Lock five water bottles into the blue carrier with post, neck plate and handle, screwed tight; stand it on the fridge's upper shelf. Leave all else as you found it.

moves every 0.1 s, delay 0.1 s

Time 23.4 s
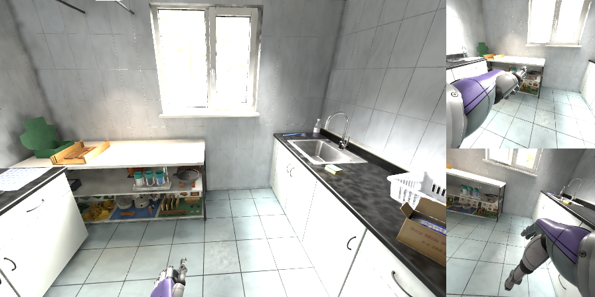C523 R552670310469593520519485597096t515488623i521606624m504606625r487607622e575613204 L477637324533577554563524427000t564404580i523419605m504416611r487422606e435618217 E500523

B511492418
B511491418
B511491416
B511491417
B512491416
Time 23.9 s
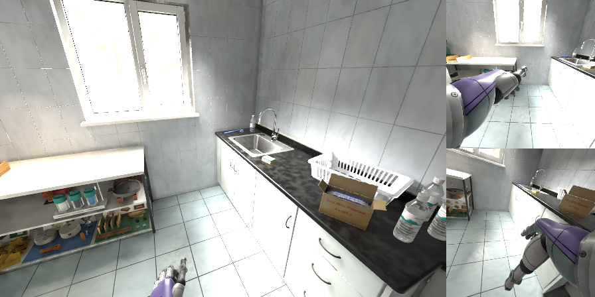C523 R552670310468593520519485597096t515488623i521606624m504606625r487607622e574613202 L477637324533577554563524427000t564404580i523419605m504416611r487422606e435618219 E500523

B512491413
B512491414
B511491415
B511491416
B511492418
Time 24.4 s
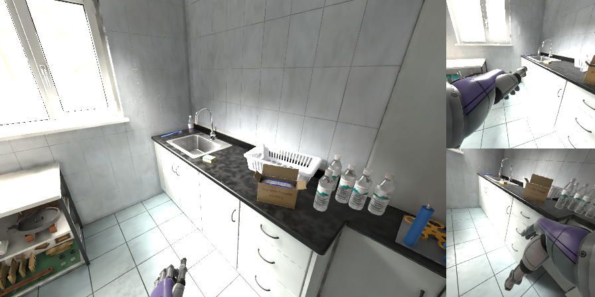C523 R552670310468593520519485597096t515488623i521606624m504606625r487607622e574613202 L477637324533577554563524427000t564404580i523419605m504416611r487422606e435618220 E500523

B511492420
B510492422
B510492424
B510492426
B510493429
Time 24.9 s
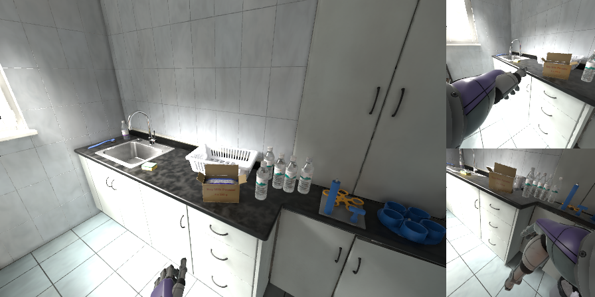C523 R552670310468593520519485597096t515488623i521606624m504606625r487607622e574613203 L477637324533577554563524427000t564404580i523419605m504416611r487422606e435618219 E500523

B510493432
B509493436
B508494440
B507494444
B507495448
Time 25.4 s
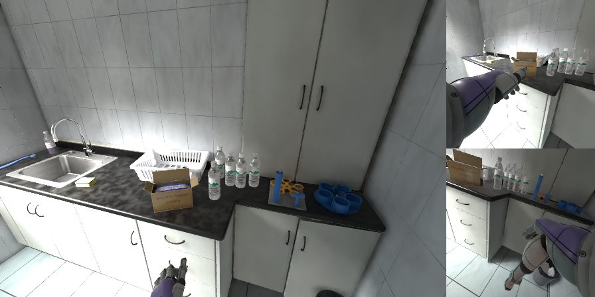C523 R552670310468593520519485597096t515488623i521606624m504606625r487607622e575613204 L477637324533577554563524427000t564404580i523419605m504416611r487422606e435618217 E500523

B507495452
B506496457
B505496461
B505497466
B504497472
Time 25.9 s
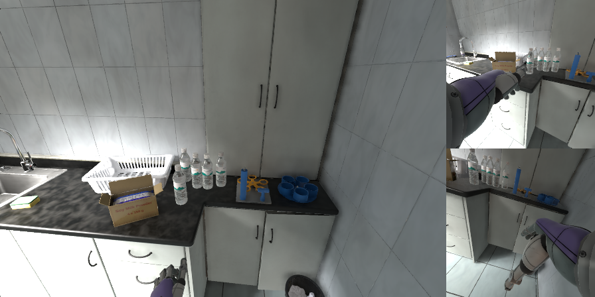C523 R552670310468593520519485597096t515488623i521606624m504606625r487607622e575613204 L477637324533577554563524427000t564404580i523419605m504416611r487422606e435618217 E500523

B503498477
B502498483
B502499488
B501500494
hold
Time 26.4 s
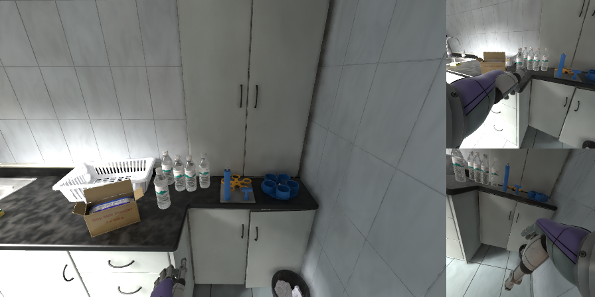C523 R552670310469593520519485597096t515488623i521606624m504606625r487607622e574613204 L477637324533577554563524427000t564404580i523419605m504416611r487422606e435618217 E500523

hold
hold
hold
hold
hold
Lt506507505i500498506m500499501
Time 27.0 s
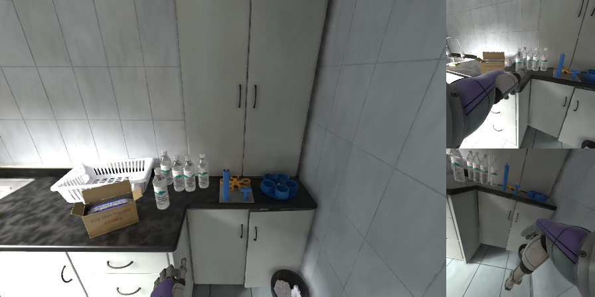C523 R552670310469593520519485597096t515488623i521606624m504606625r487607622e575613204 L477637324533577554563524427000t564404580i523419605m504416611r487422606e435618217 E500523

Lt512534522i500491515m501495505r500509497
Lt498565539i501480518m501489510r501523489
Lt462587539i501482513m501483512r503534472
Lt443576522i501487504m501484508r503529469
Lt457546505i500496500r502514476
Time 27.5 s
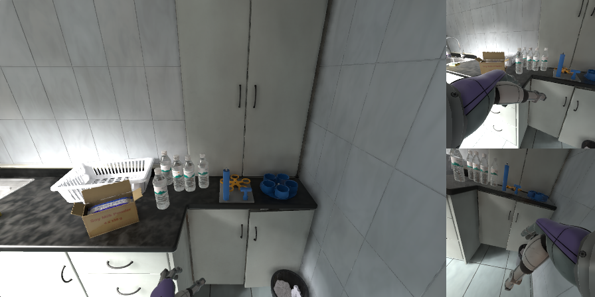C523 R552670310469593520519485597096t515488623i521606624m504606625r487607622e575613204 L477637324533577554563524427067t552480624i524397625m506400624r489452586e435618217 E500523

Lt477521497
Lt491508498i500498499r500501494
Lt494503499r500500496
Ri499500500m500496500
Ri498500500m500476497r500484501
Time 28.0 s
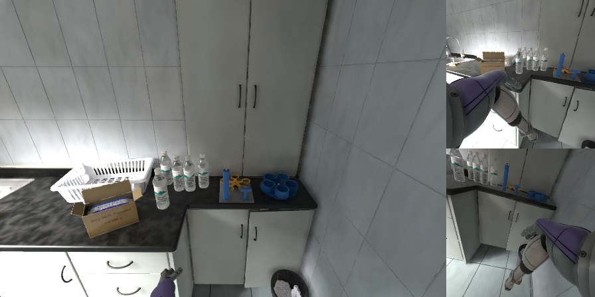C523 R552670310469593520519485597096t515488623i521606624m504605625r487607622e575613204 L477637324533577554563524427096t515512623i523399626m506394625r490460566e435618217 E500523

Ri496500500m501449480r500456492
Ri495500500m502445456r502438465
Rm502466457r503453448
Rm501488474r502479458
hold
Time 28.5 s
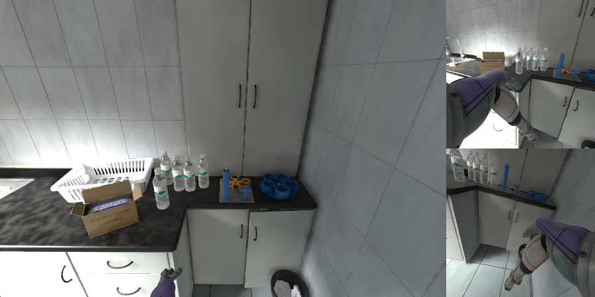C523 R552670310469593520519485597071t515488623i515604624m506544579r490540574e575613204 L477637324533577554563524427096t515512623i523399626m506394625r490460566e435618217 E500523

Rm500499495r500499494
R499500500t500501500i500498500r500501496 L500500501t500498500i500499499m500502500
R490495502500499501500t500507501i500493501 L494504509497498500500t500493501i500504499m500508500
R478488505500498503500t500512501i500488500 L486510520493494500500t500488501i500508499m500512500
R465481509501497505500t500515501i500492499 L475516535486490498500t500485501i501508499m500512500
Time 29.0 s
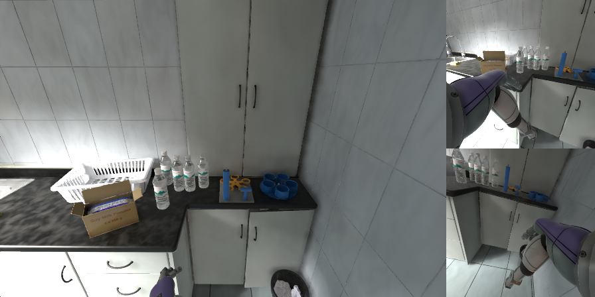C523 R549668310467592520518485597062t515492624i515596627m506543575r490540567e574614204 L475639327532579553565522427092t515508624i523402626m506399625r490460566e435618219 E500523

R455475512501495506500t500513500 L467519546479488496500t500486500i501509499m500512500e505500557
R450472513501495507500t500507500i500498499 L465514545474491492500t500497500i500502500m500502500
R449472512501495507500t500506500i500494500e491507519 L467505535472497488500t500486500i499510500m500508500r500500498
R449472511501495507500t500503500i500497500e501505524 L473494519475505485500t500496500i500505500m500504500r501500500
R448471512501494508500t500514499i500487500m500500498r500500498e498505528 L476485507479511483500i500505500m500505500
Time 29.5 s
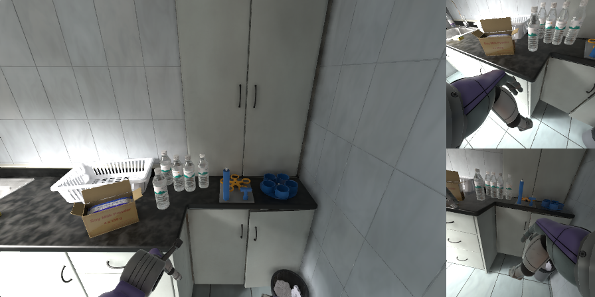C523 R520652316454587518511485598041t515509624i515586625m506543575r490540566e566618213 L457645346543589516572476435057t515488625i523416625m506414625r490460565e433614251 E500523

R451473512501495507500t500501500i500498500m500501500r500500499e494505529 L476478494487518483500m500502500r500500501
R452474511501495507500t500499500e497504531 L471472483494524484500
R463480508500496506500m500500501r500500501e501502528 L464469473502527489500
R474485506500497504500e503500523 L458466466510529493500
R486492503e503500514 L456468460515529499500e461487463
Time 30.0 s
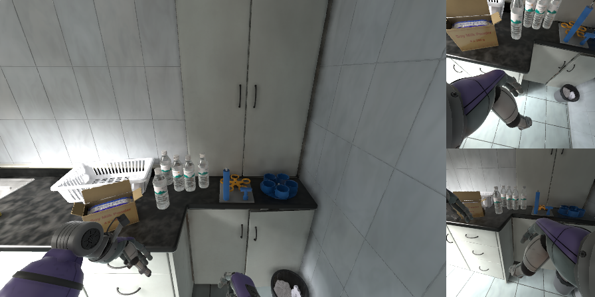C523 R498640321444581515505485599038t515511624i515583625m506544574r490540566e564620226 L443631336562578487535458416058t515490624i524417625m506416625r490460566e418607252 E500523

R495497501 L458471458517527504500e468487459
L460473456518526510500e470485457
L464473456518526514500e475484457
L471477459516525516500
L475475461515525518500
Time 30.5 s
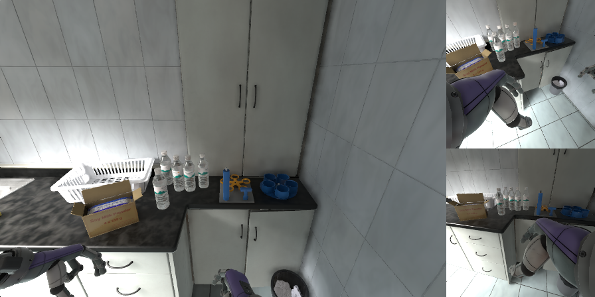C523 R496639322443581514504485599038t515510624i515583625m506544574r490540566e565620230 L421615314541590487492490401058t515490624i524417625m506416625r490460566e401600230 E500523

L481477463513525520500
L487479466511524521500
L492483473509521518500
L496489481505515513500
L498494489502509508500
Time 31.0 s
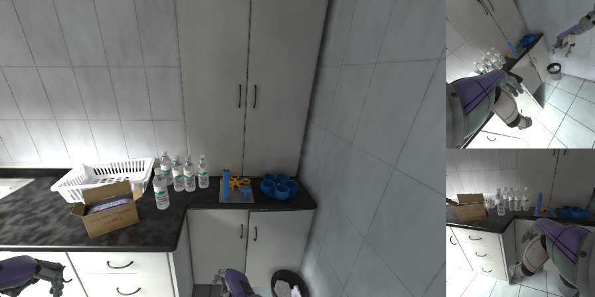C523 R496639322443581514504485599038t515510624i515583625m506544574r490540566e565620230 L411604296502600500452501413058t515490624i524417625m506416625r490460566e396592213 E500523

R500500500
L500500499500501500500
hold
hold
hold
B503500498
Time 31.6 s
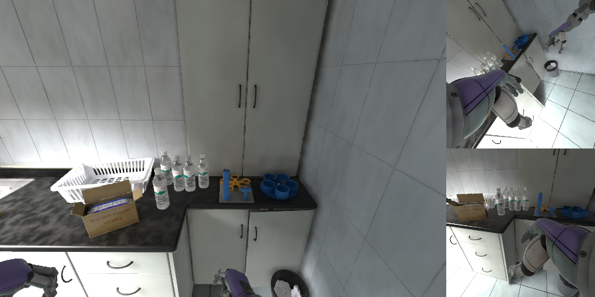C523 R496639322443581514504485599038t515510624i515583625m506544574r490540566e565620230 L411603295500600500449500414058t515490624i524417625m506416625r490460566e395592212 E500523

B510500493
B518501487
B527501481
L500501503 B535501475
B542500470
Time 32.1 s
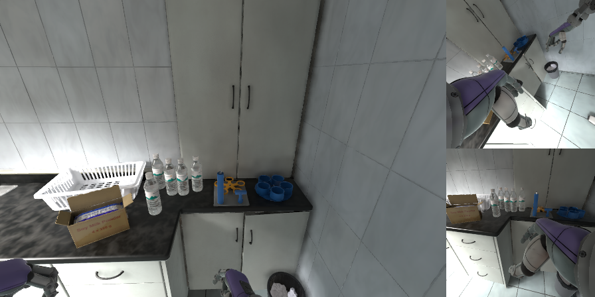C523 R496639322443581515504485599038t515510624i515583625m506544574r490540566e565620230 L411603295500600500449500414058t515490624i524417625m506416625r490460566e396592213 E500523

B548500466
B554500461
B559500457
B562500456
B567500453
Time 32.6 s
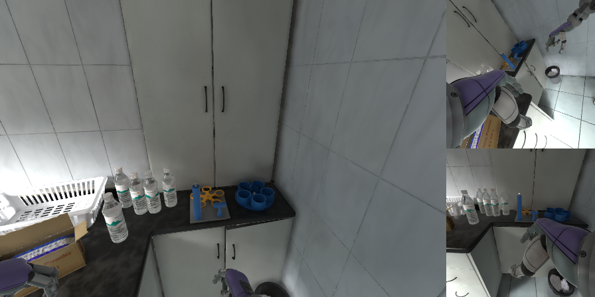C523 R496639322443581514504485599038t515510624i515583625m506544574r490540566e565620227 L411604295500600500449500414058t515490624i524417625m506416625r490460566e396592207 E500523

B570500450
B570500449
B571499449
B568499451
B568499451
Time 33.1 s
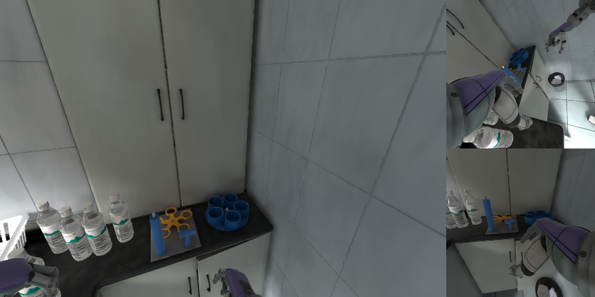C523 R496639322443581514504485599038t515510624i515583625m506544574r490540566e565620227 L411604295500600500449500414058t515490624i524417625m506416625r490460566e396592206 E500523

B566500453
B563500455
B556500459
B552500462
B546501467
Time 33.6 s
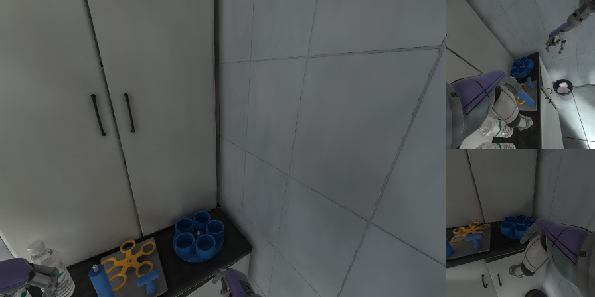C523 R496639322443581514504486599038t515510624i515583625m506544574r490540566e565620227 L411604295500600500449500414058t515490624i524417625m506416625r490460566e396592208 E500523

B540501472
B532501477
B525500482
B517500488
B508500494
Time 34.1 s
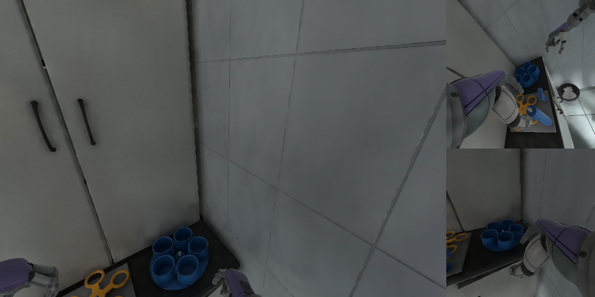C523 R496639322443581514504486599038t515510624i515583625m506544574r490540566e565620229 L411604295500600500449500414058t515490624i524417625m506416625r490460566e395592212 E500523

hold
hold
hold
hold
hold
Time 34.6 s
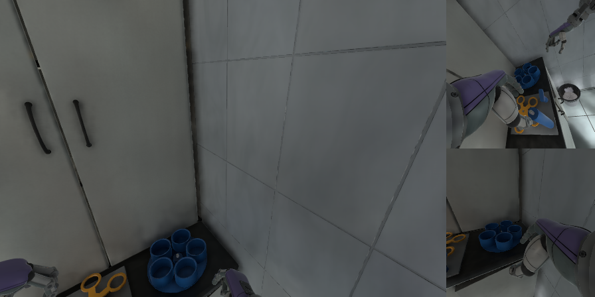C523 R496639322443581514504485599038t515510624i515583625m506544574r490540566e565620230 L411603295500600500449500414058t515490624i524417625m506416625r490460566e395592213 E500523

hold
hold
E503502
E521509
E551522
E584536
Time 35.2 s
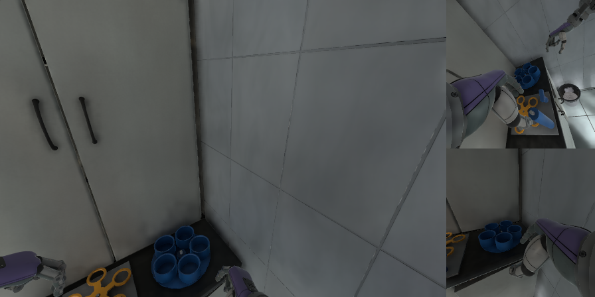C524 R500639322443581517509485599038t515510624i515583625m506544574r490540566e565619227 L414603299500600500445500417058t515490624i524417625m506416625r490460566e395591217 E503524

E607546
E615550
E605545
E577533
hold
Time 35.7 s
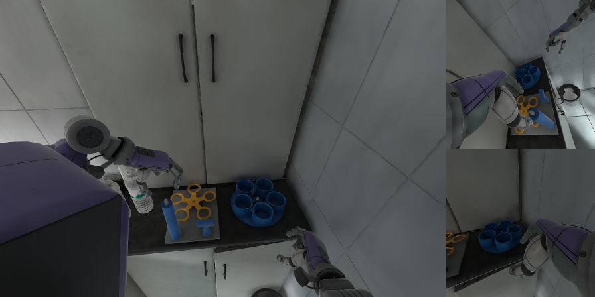C538 R550633310461581544559485579038t515510624i515583625m506544574r490540566e555614195 L465598336500600500409500458058t515490624i524417625m506416625r490460566e406586276 E534538

hold
hold
hold
hold
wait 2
L499511501t500495500i500505500m500505500
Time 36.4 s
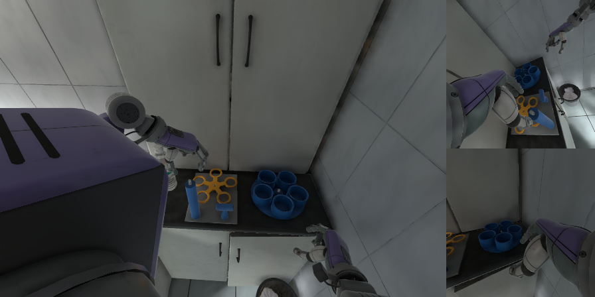C540 R559632305466581548567485573038t515510624i515583625m506544574r490540566e551613190 L476597339500600500405500468058t515490624i524417625m506416625r490460566e411585286 E540540

L498523501
L499533501t500495500i500505500m500505500
L500536500t500496500i500505500m500505500
L500532500t500496500i500505500m500505500
L500523500t500496500i500505500m500505500
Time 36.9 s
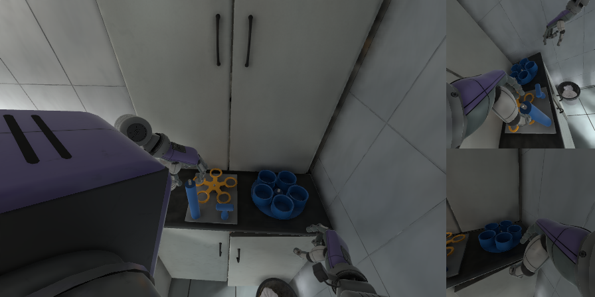C540 R559632305466581548567485573038t515510624i515583625m506544574r490540566e551613190 L476611340500600500405500468045t515484624i523424625m506423625r490460566e412589280 E540540

L500513500t500496500i500505500m500505500
Lt500496500i500505500m500505500
Lt500496500i500505500m500505500
Lt500496500i500505500m500505500
Lt500496500i500505500m500505500
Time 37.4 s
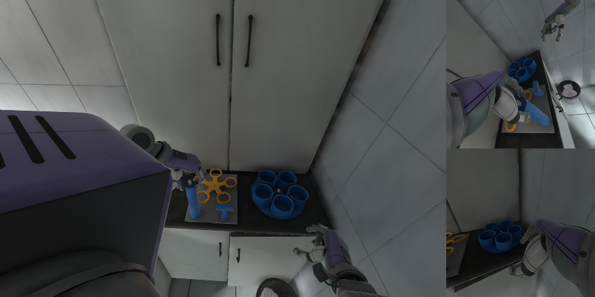C540 R559632305466581548567485573038t515510624i515583625m506544574r490540566e551613190 L476616340500600500405500468031t516478624i524433625m506432625r490460566e413591277 E540540

Lt499500500i500505500m501500500
Lt500495499i500502499m500502499
L500499500t501484496i499506498m500507497r500500498
L500495500t502474493i498510497m499512496r500500497
L500489500t502480495i499509498m500510497
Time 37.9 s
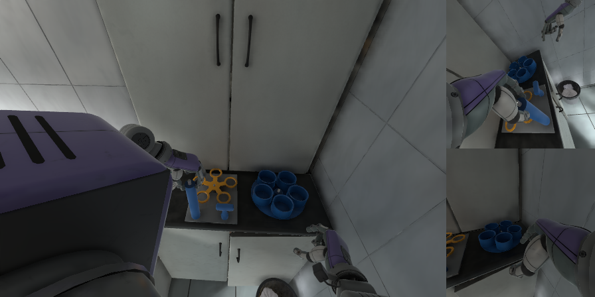C540 R559632305466581548567485573038t515510624i515583625m506544574r490540566e551613190 L476616340500600500405500468027t515476624i524435625m506433625r490460565e413591277 E540540

L500481500i499510497m500511496r500500497
L500475500t501481495r500500497
L500473500t502478493i498511496m499512495
L500474500t502475492i498512496m499513495r500500497
L500480500t503472491i498513496m499514495
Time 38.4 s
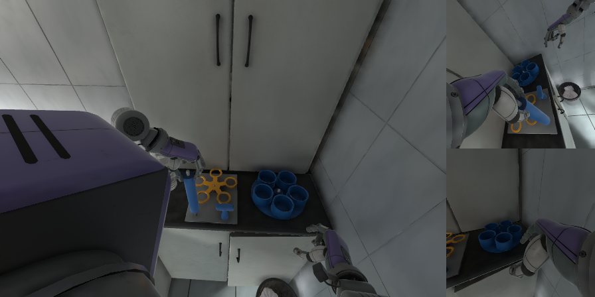C540 R559632305466581548567485573038t515510624i515583625m506544574r490540566e551613190 L476603340500600500405500468026t516475624i524435625m506433625r490460560e411587283 E540540

L500485500r500499497
L500493500
Lm500514494r500499498
hold
hold
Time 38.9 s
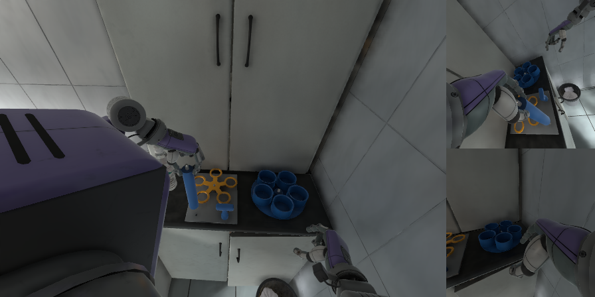C540 R559632305466581548567485573038t515510624i515583625m506544574r490540566e551613190 L476599340500600500405500468026t516475624i524435625m506434625r490458557e411585285 E540540

Lr500499499
hold
hold
R499497515498496501500t500507500i500494500 L506499505500497500500
R497495532496492503500t500511500i500488500e528496536 L514499511500494500500
R496498546494489504500i500492500m500500499r500500499e539490551 L526500520500490500500e511498522
